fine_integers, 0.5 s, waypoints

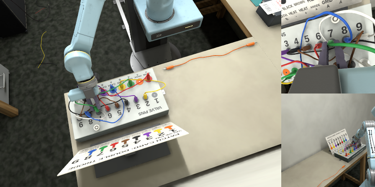R 561 -439 113, 60 -1 -80, -3 -100 -1, 13. Camera 871 -313 780, -42 7 -91, 30 95 -7
56115,-43859,11288,29803,-568,9888,1337

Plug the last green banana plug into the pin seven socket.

55908,-44024,10153,29821,-581,9881,0
